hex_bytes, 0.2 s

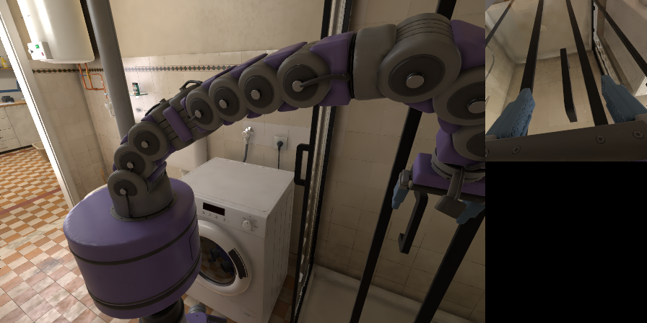R 361 264 364, 21 90 39, -88 0 48, 92. Base. Camera 1452, -1 40 92, 100 2 0

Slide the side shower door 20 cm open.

8F7888641800800800000800800800
